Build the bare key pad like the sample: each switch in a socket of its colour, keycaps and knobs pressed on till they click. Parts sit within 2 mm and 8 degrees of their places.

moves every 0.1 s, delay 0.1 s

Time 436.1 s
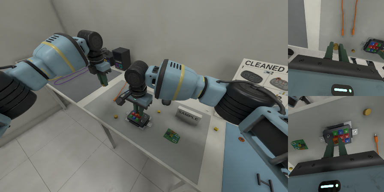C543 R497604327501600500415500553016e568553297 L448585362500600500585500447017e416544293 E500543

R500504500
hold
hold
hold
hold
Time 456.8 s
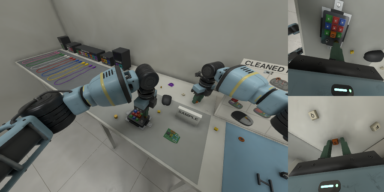C543 R583616359501600500593499537029e607558286 L504605326500600500554500584000e435561295 E500543

L500503501
L500507501
L500510500
L500512500
L500515500
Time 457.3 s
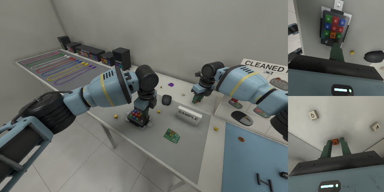C543 R583616359501600501593499537029e607558286 L504606327500600500554500584000e435562295 E500543

L500518501
L500518501
hold
hold
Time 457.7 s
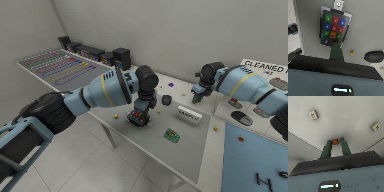C543 R583616360501600501593499537029e607559286 L504606327500600501554499584000e435562296 E500543

R499500500499500501497
R499495500499500501496
R499494501
hold
hold
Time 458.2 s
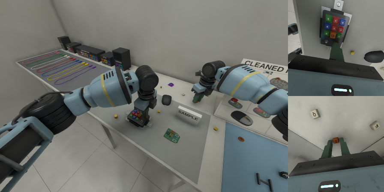C543 R582614359500600501593500537025e608558286 L504606327500600500554500584000e435562296 E500543

R501501503500500500497
hold
R500501502500500500497
hold
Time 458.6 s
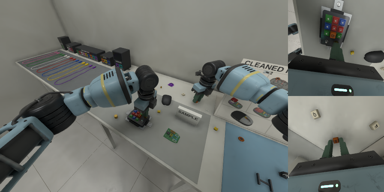C543 R583614359500600501593500537022e608558286 L504606327500600500554500584000e435562296 E500543

R501502502499500500497
R501502502
R500502502500500500497
hold
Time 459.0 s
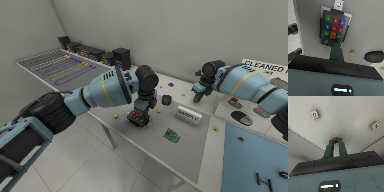C543 R583614359500600500593500537016e607558286 L504606327500600500554500584000e435562296 E500543

hold
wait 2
R501502503
R501503503
hold
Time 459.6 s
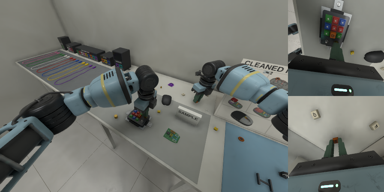C543 R583614359500600501593500537015e607558286 L504606327500600500554500584000e435562296 E500543

R500503502
hold
R500503502500500500505
hold
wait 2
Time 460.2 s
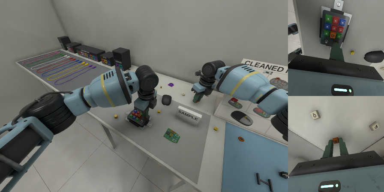C543 R583614360500600501593500537020e607558286 L504606327500600500554500584000e435562296 E500543

R500502502
hold
R500503502499500500497
R501502502499500500496
hold
R500502502500500500497
